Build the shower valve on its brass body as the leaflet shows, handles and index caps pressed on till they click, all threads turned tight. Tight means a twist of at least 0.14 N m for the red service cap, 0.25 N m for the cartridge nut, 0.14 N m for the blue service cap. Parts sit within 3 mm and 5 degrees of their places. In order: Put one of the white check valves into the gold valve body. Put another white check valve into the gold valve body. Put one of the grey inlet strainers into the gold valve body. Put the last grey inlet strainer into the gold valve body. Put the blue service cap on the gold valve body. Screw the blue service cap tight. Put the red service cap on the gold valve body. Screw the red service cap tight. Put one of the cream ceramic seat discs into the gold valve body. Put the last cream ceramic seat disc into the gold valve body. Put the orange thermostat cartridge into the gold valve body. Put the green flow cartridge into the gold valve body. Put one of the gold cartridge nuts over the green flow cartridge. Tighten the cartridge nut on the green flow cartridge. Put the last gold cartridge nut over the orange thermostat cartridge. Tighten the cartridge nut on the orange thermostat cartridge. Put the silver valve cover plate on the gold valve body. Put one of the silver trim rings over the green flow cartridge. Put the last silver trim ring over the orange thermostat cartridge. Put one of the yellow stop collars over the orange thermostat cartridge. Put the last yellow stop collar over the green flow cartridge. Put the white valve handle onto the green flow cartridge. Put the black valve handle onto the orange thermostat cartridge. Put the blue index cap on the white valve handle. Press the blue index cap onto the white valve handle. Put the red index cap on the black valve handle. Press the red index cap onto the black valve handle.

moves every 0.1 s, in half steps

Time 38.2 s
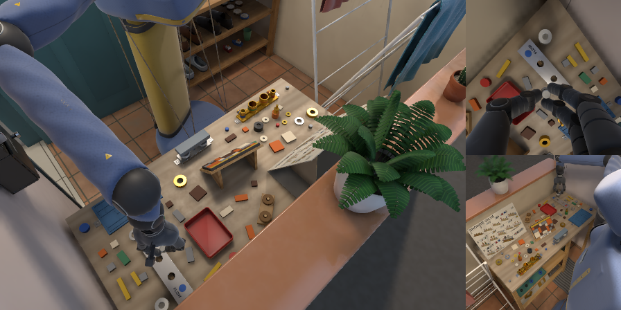C556 R458709312495600499401495509002t500487676i515516679m485507677e382593381

R562488626504514500500
R562488628504514500500
R562488628502512500500
R562488624502512500500
R564488628504514500500
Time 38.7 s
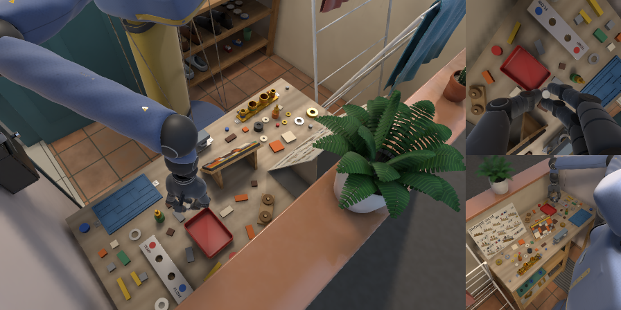C556 R474707344496600499402496521002t500487676i515516679m485507677e380592382

R564488626504514500500
R562490626504514502500
R562490628504512502500
R564488628502512500500
R562488626502514500500
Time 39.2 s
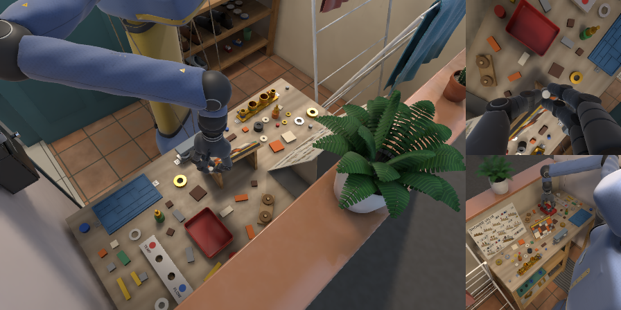C556 R490704376495600500405495532002t500487676i515516679m485507677e389593379

R564488628502514500500
R562490624504512500500
R562490626504512500500
R562488626502514502500
R562488626502514502500
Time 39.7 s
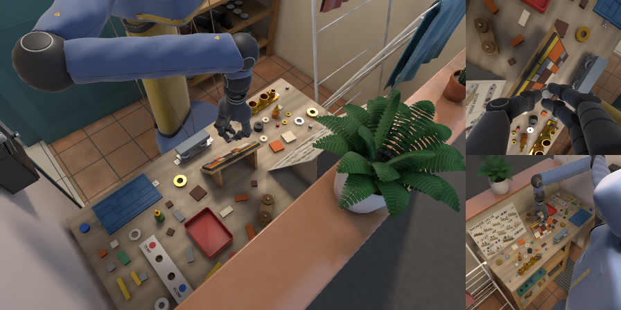C556 R507701409496600502410496544002t500487676i515516679m485507677e411597374

R562488624502512502500
R562486624502512500500e626460492
R562486622500512500500e630462500
R567484634502514500500e645476507
R567486632502514502500t500505498i500490496e645492515
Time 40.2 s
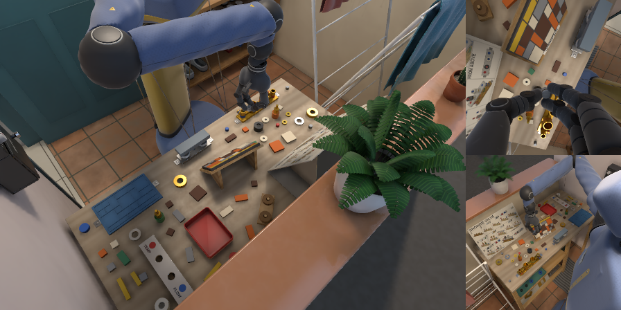C556 R523699442496600502416495554002t500487676i515516679m485507677e446592374

R562488622502514500500e634500522
R560490622500512500500
R558486621502512500500
R556490617502512500500
R557500615502512498500
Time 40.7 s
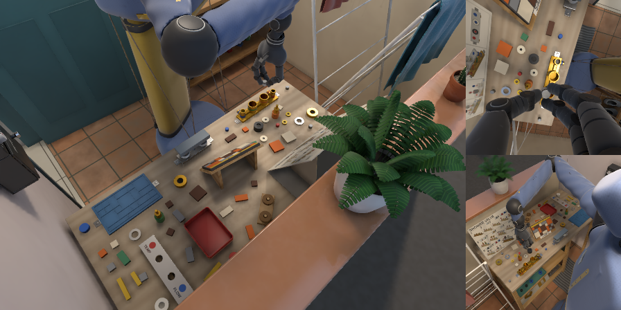C556 R539696473496600503423495563002t500487676i515516678m485506677e484593383

R558518617500512500500
R553548605500512500500e627450570
R542580588502512500500e611432571
R528596556500512498500e573488549
R510602529502512498500
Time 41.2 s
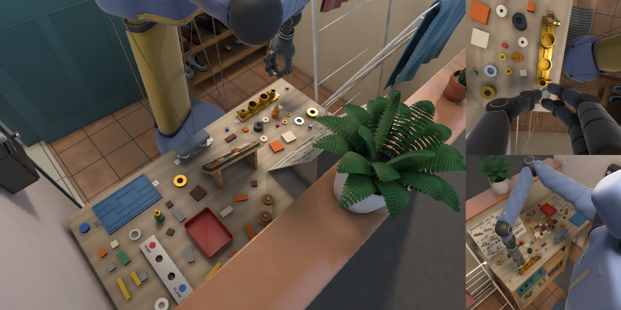C556 R552712498495600503430494571002t500487676i515516678m485506676e516589402

R501582508e502558504
R496566498
R498542500
R498526502
R500512504
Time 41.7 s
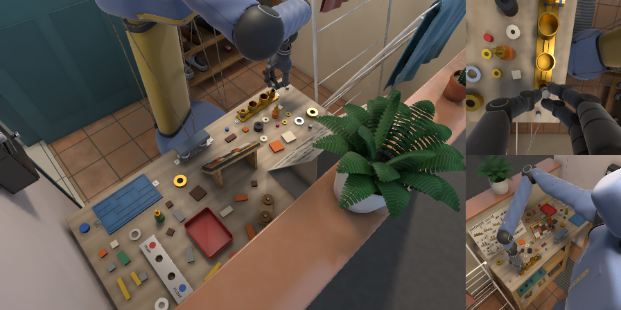C556 R552728499496600504433494574002t500487676i515516678m485506676e518599404

R500506502
hold
R498498500
hold
hold
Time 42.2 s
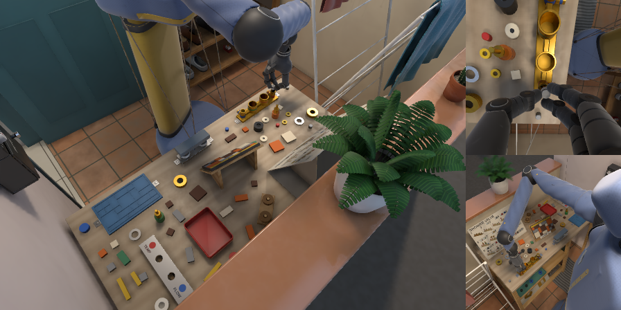C556 R552729499496600505432494574002t500487676i515516678m485506676e517600403

hold
hold
hold
R500498500
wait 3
R500500502498502500500
R500504502
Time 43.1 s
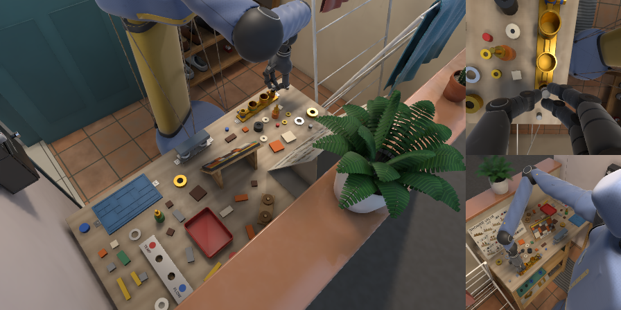C556 R553729498496600504433494574002t500487676i515516678m485506676e517600403

R500508502
R500508502
R500506502
R498506502
R498508502
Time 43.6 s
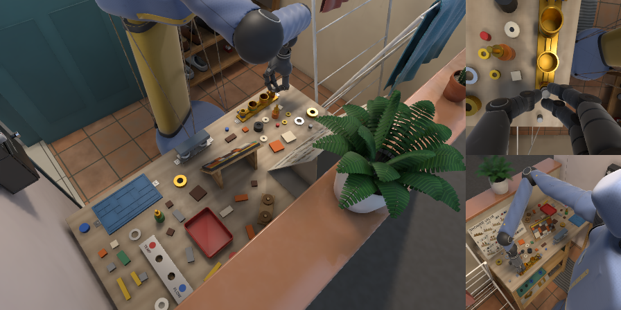C556 R553732498496600504433495574002t500487676i515516678m485506676e518602404

R498510504
R498510502
R500496502
hold
hold
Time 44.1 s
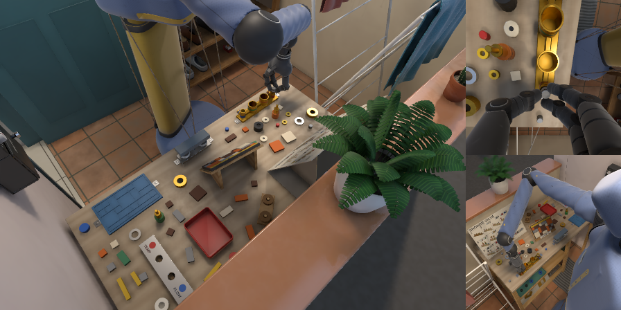C556 R553733498496600504433494574002t500486676i515515678m485506676e518603404

hold
R498498502
hold
Rt500503499i500494498
R498498502t500501500i500499500
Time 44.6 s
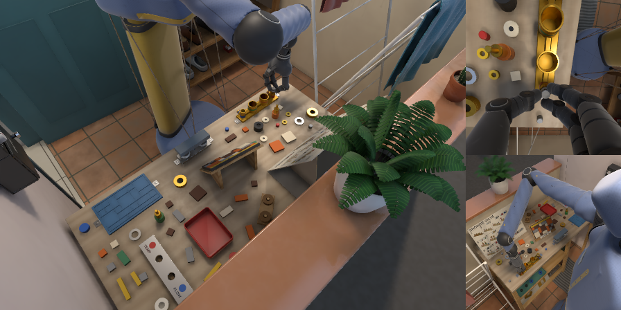C556 R553733498496600504433494574002t500486677i515515678m485506676e518603404

Rt500499500i500501500m500501500
Rt500498500i500503500m500503500
Rt500497500i500504500m500505500
Rt500495500i500505500m500509501
Rt500493500i500507500m500514502
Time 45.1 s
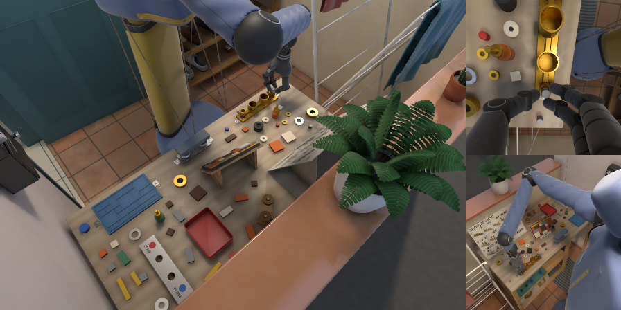C556 R553733498496600504433495574013t500481677i515521678m485512677e518603404

Rm500513502
Ri500501500m500507501
Ri500498500
Ri500497500
hold
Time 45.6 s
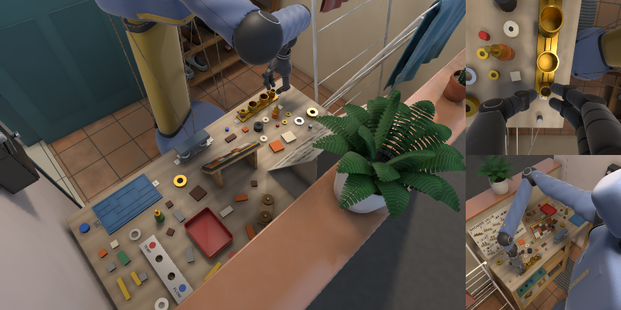C556 R553733498496600504433495574023t500477677i515522678m485522678e518603404

R502494504
R509484511500502498500
R523480523500510498500t500498500i500502500m500502500
R549494543498526500500
R566512556498540500500
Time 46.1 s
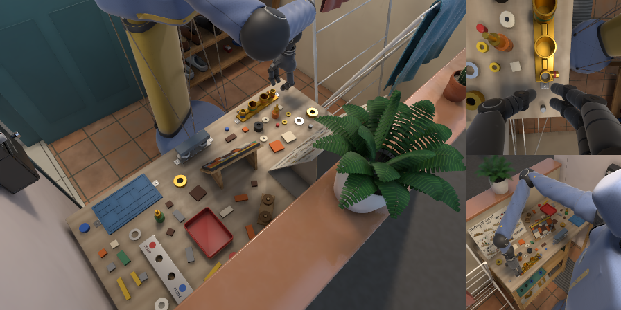C556 R560731504497600504443495582025t500475677i515523678m485523678e522602408

R570520560498542500500e556528557
R559518548498536498500e543522545
R540520535500524498500e528524534
R521522523500512498500e513522517
R509520511
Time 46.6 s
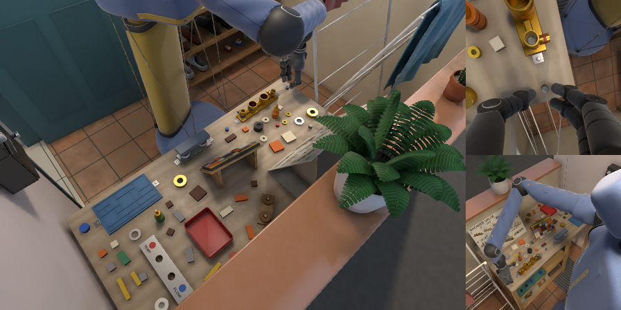C556 R572737514498600504464496593026t500475677i515524678m485524678e533609419

R502514506
R500506502
hold
R498500502
hold
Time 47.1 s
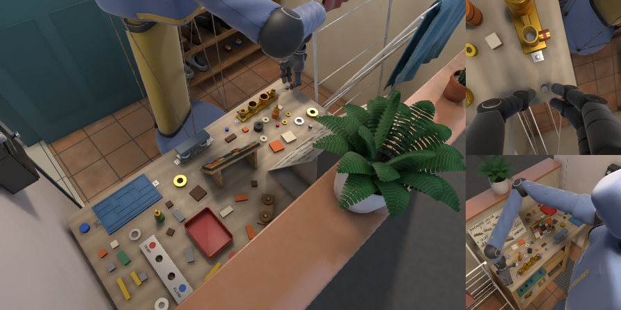C556 R572739514498600504464496593026t500475677i515524678m485524678e533610420

R498498502
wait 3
R498502502
R498506502
R498508504
R500508504
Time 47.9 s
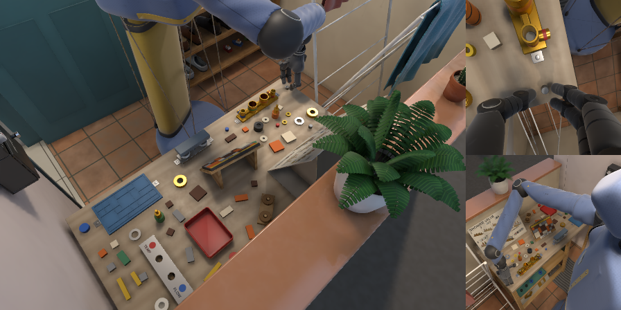C556 R572740514498600504464496593026t500475677i515524678m485524678e533611420

R500510502
R498510502
R498510502
R500508502
R500508502
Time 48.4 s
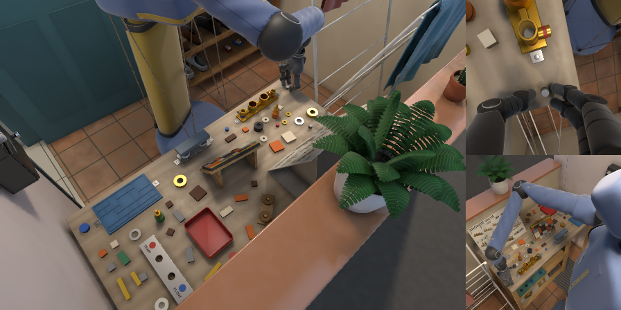C556 R572743514498600504464496593026t500475677i515524678m485524678e533613420

R498510502
R498510502
R498498502
hold
hold
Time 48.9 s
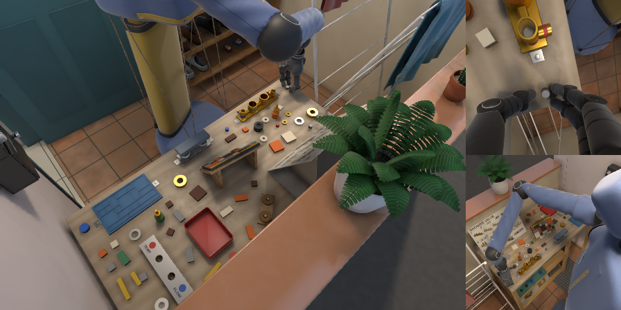C556 R572744514499600504464496593026t500475677i515524678m485524678e533614421

hold
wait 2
R498496502t500503500i500496500m500496500
Rt500505500i500495500m500495500
Rt500505500i500495500m500495500
Rt500505500i500495500m500494500
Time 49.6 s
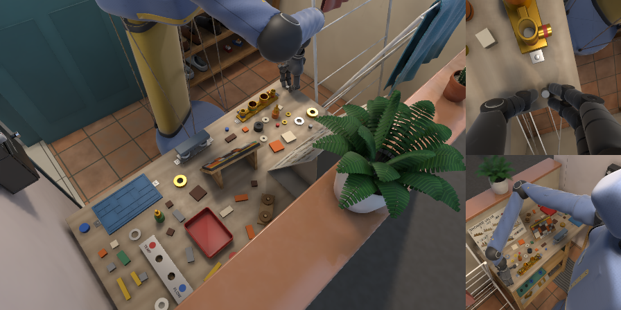C556 R572744514499600504464496593017t500480677i515519678m485519678e533614420

Rt500505500i500495500m500495500
Rt500505500i500495500m500494500
Rt500505500i500495500m500494500
Rt500505500i500494500m500494500
Rt500500499i500499500m500494500
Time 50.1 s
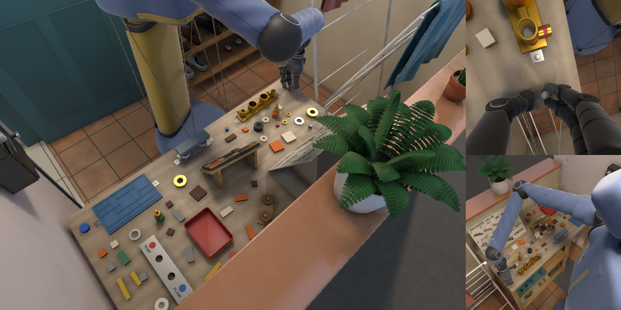C556 R572744514499600504464496593005t500485677i515513679m485512679e533614420

Rt500502499i500498499m500498499
Rt500506498i500496498m500497498
Rt500508497i500495498m500497498
Rt500506497i500496498
Rt500505498
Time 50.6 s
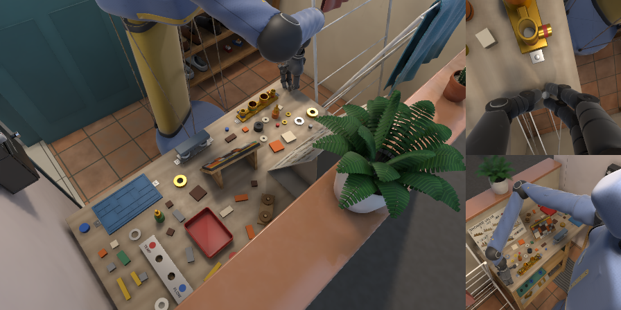C556 R572744514499600504464496593004t500486676i515513678m485511678e533614420

Ri500495498
hold
R498496502
R498482502m500496498
R494466498500498500500t500506498
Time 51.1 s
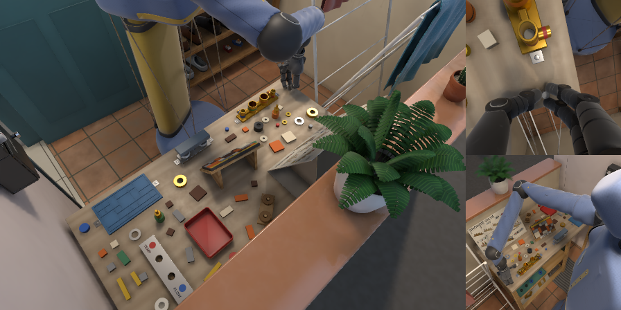C556 R572742514499600504464496593004t500486677i515513678m485511678e533614420

R479450485500490500500
R460444472500480500500
R445446459502470500500i500494498
R439456454502464502500t500507497m500495498e451458447
R441464456500464502500
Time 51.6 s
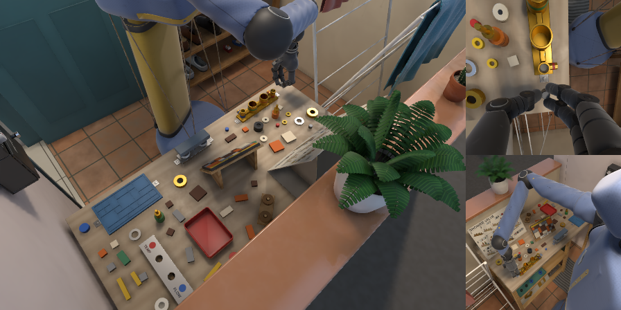C556 R560730504498600504443495582003t500486676i515513678m485511678e524604410

R447472461500470502500
R460488472500480502500
R473502482
R485510491
R494510498
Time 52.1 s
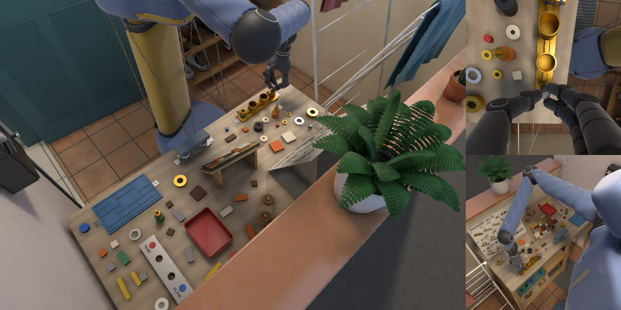C556 R552729498497600504434495575003t500487676i515513678m485511678e516601403

R498508502
hold
hold
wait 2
R500498502500498500500
R500500502
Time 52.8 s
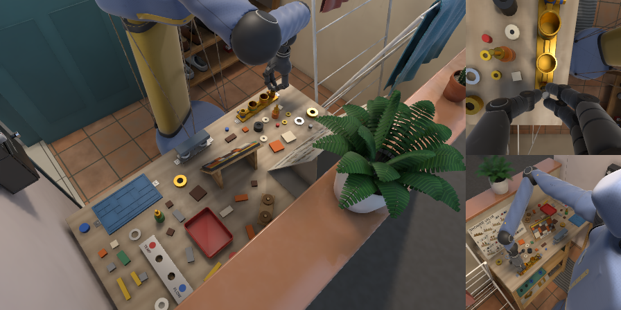C556 R552730498497600504433495574003t500487676i515513678m485511678e516602403

R500504502
R500506502
R500506502
R498508502
R498508502
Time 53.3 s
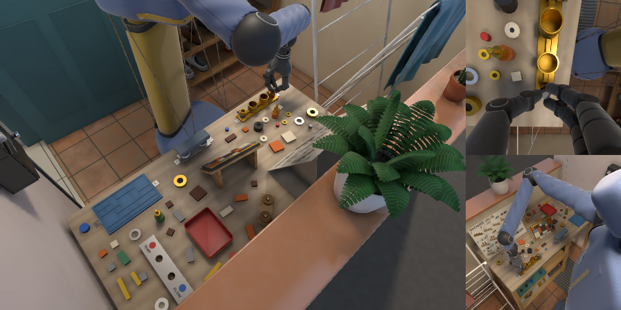C556 R552732498497600504433495574003t500487676i515513678m485511678e517603403

R498508502
R498498502
hold
R500498502
hold
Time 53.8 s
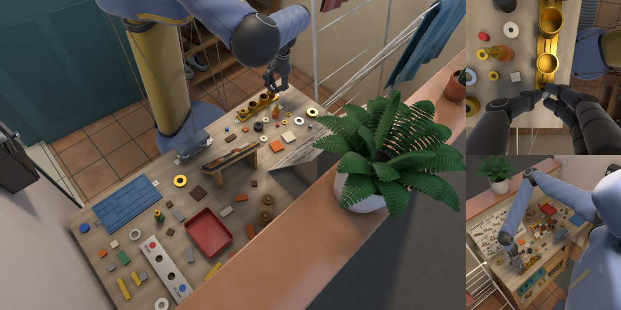C556 R552732498497600504433495574003t500487676i515512678m485511678e516604403

hold
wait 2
Rt500503499i500498499m500499499
Rt500496500i500504500m500506500
Rt500491500i500508500m500510500
Rt500491500i500509500m500510500
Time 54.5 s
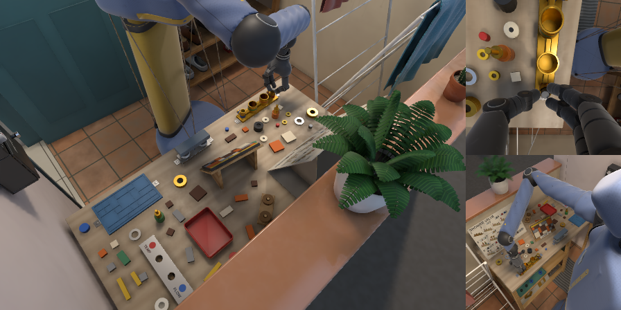C556 R552732498497600504433495574014t500481676i515517678m485517678e516604403

hold
Ri500503500
hold
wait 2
R500494502m500499500
R504480498
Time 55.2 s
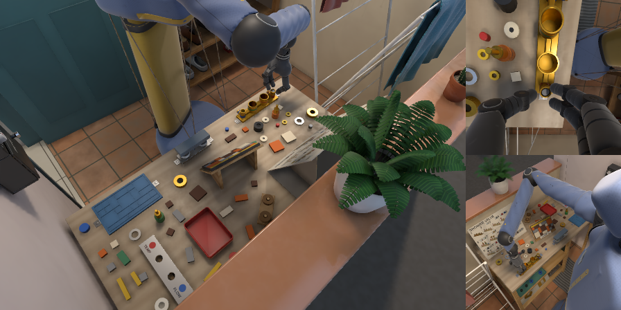C556 R553732498497600504433495574022t500477676i515522678m485522678e516604403

R511468489500504500500t500498500i500502500m500502500
R532470464500522500500
R552482439500544500500
R565496424498564500500e466496476
R569510421498572500500e471504480
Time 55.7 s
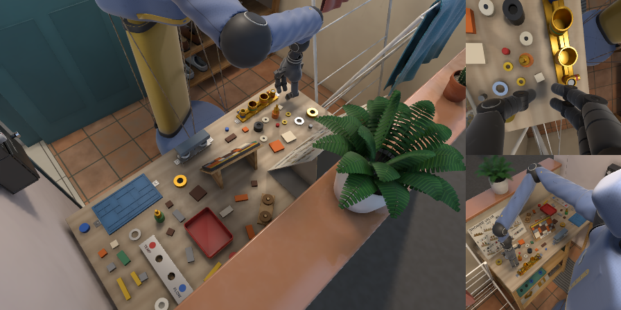C556 R565728484498600505463495593026t500475676i515524678m485524678e510600398

R569514423498574500500
R569514423498576500500
R567514424498576498500
R565514424498574498500e486520493
R562514430498568498500e494518498
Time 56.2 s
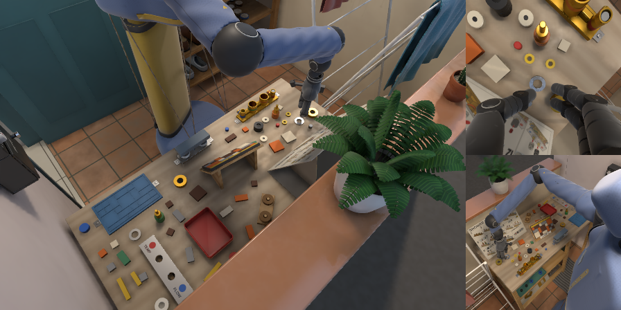C556 R583732463500600505531495595026t500475676i515524678m485524678e505604395

R552518441498560498500e500516502
R537520458498540498500e502518504
R526518472498520498500
R513516487498508498500
R504514496
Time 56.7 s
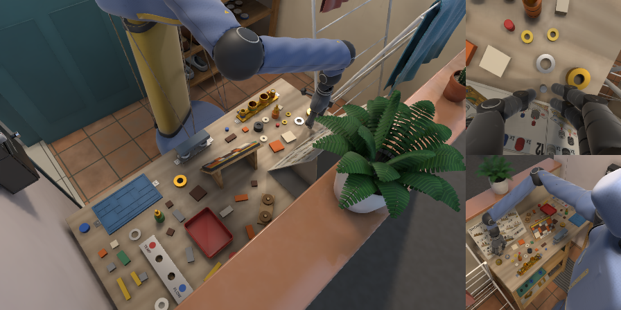C556 R591738453502600504555496584026t500475676i515524678m485524678e506608396

hold
R500500502
hold
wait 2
R500500502
R500504500
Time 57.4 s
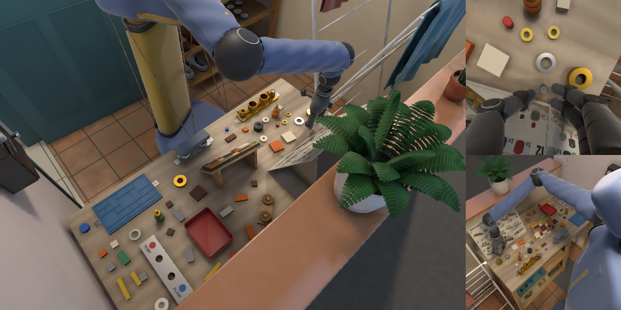C556 R592739453502600504554496584026t500475676i515524678m485524678e506609396

R498508500
R498508500
R498508502
R498508502
R498510502
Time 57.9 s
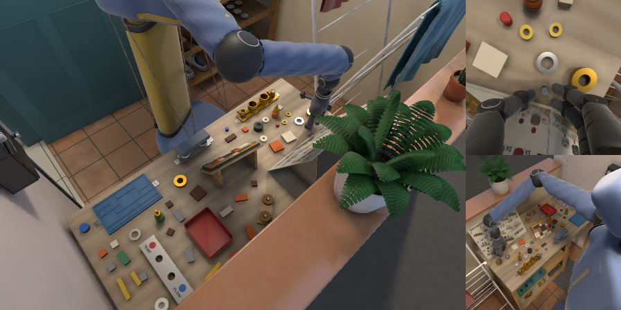C556 R591742453502600504554496584026t500475676i515524678m485524678e506610397

R498510502
R498510502
R498508502
R498508502
R498496502
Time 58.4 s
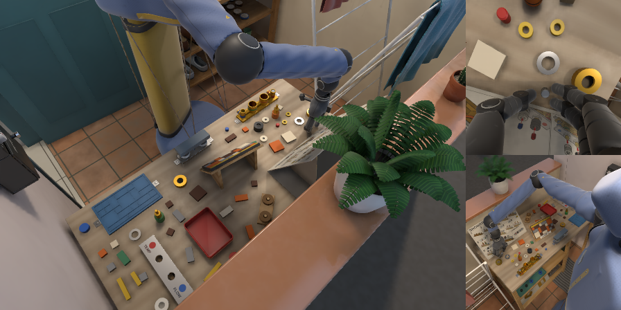C556 R591745453502600503554496584026t500476676i515524678m485524678e506612397

hold
R500498502
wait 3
R500496504t500501500i500499500m500499500
Rt500504500i500495500m500496500
hold
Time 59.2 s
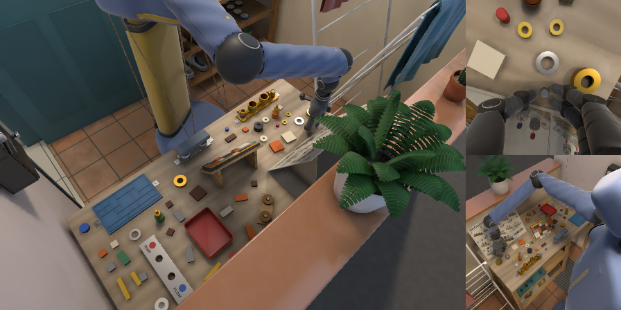C556 R592744453502600504554496584022t500477676i515521678m485522678e506612397

Rt500504500i500495500m500496500
Rt500504500i500495500m500496500
Rt500504500i500495500m500496500
Rt500504500i500495500m500496500
Rt500504500i500495500m500496500
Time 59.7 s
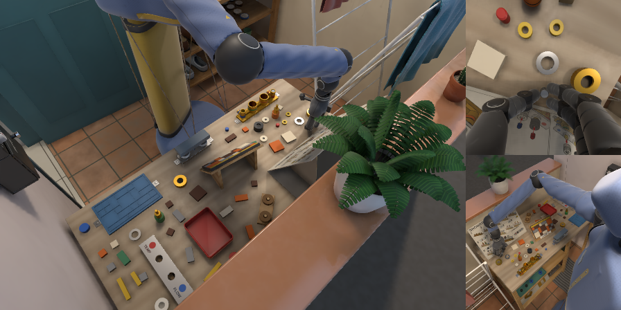C556 R592744453502600504554496584010t500483676i515515678m485516678e506612397

Rt500499500i500499500m500496500
Ri500500499m500496500
Rm500496500
Rm500496500
Rm500496500
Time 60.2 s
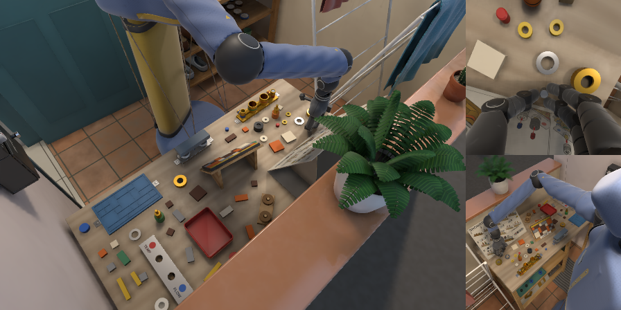C556 R592744453502600504554496584009t500481676i515515678m485510678e506612397

Ri500501500m500496500
Rt500503499i500498499m500499499
Rt500506498i500496499m500498499
Rt500507498i500495499m500498499
Rt500504499
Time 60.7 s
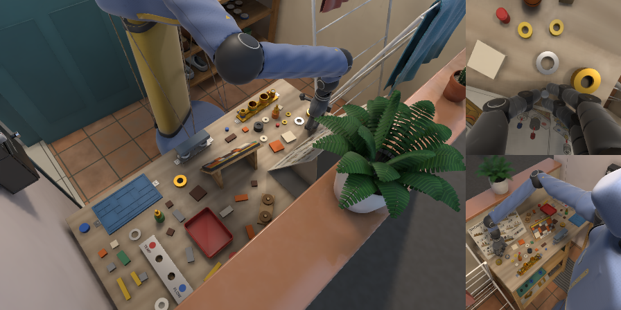C556 R592744453502600504554496584004t500485675i515514678m485507677e506612397

hold
Rt500503499i500494498m500498499
Rt500504499
hold
hold
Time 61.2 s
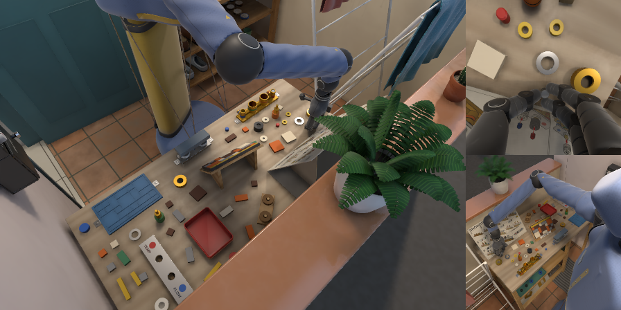C556 R592744453502600504554496584003t500485676i515514678m485506677e506612397

R498478502t500505498i500494498
R492456503
R474430506500488500500i500493498
R453420511500474500500
R427428517500460500500e456454469
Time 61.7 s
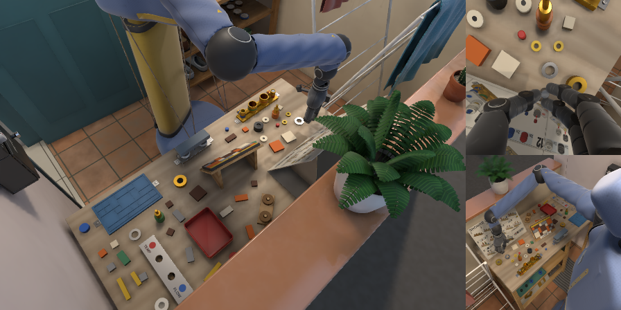C556 R585730454503600504543496590003t500485676i515514678m485506676e501605393

R407448522500448500500e448464467
R397466523500442502500e444474468
R393478523502442502500e444484472
R391488523502442502500e444486474
R389492523500442502500
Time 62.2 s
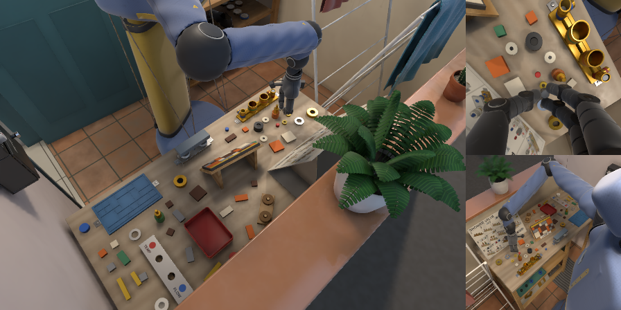C556 R557723459501600505493495600003t500485676i515514678m485506676e487598385

R391492523500444502500
R391494523500444504500
R389496523500442504500e449498479
R393498523502444502500e451498485
R401506522502450502500
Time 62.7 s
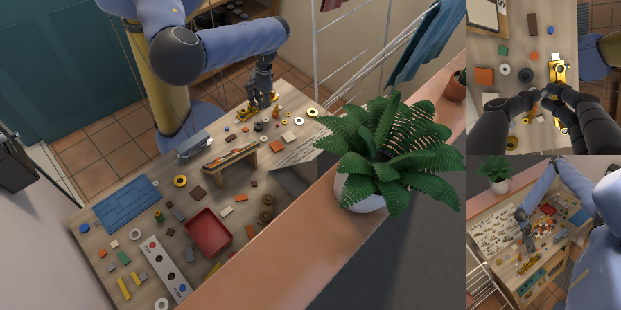C556 R529723465498600504445495583003t500485676i515514678m485506676e474597380

R415514519500458502500
R439522514500476502500
R465524510
R482522505
R492516503
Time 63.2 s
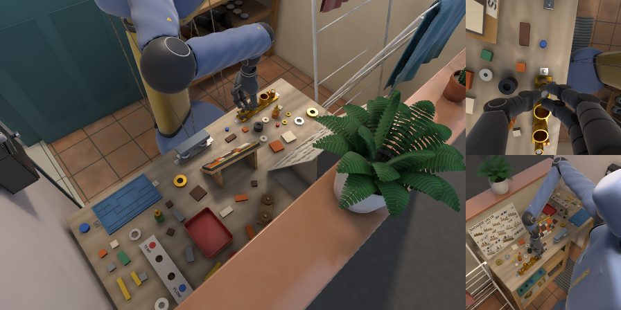C556 R517729467497600504433495574003t500485676i515514678m485506676e468602378

R498508502i500492497
hold
hold
R498498502
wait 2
Rm500500501
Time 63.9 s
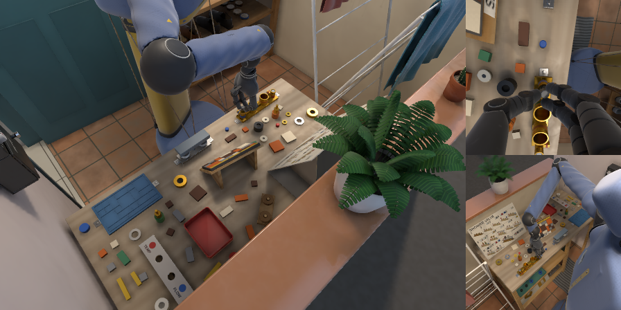C556 R517730467497600504433495574003t500485676i515514678m485506676e468603378

hold
R500498504
R500500504
R500502504
R500504504
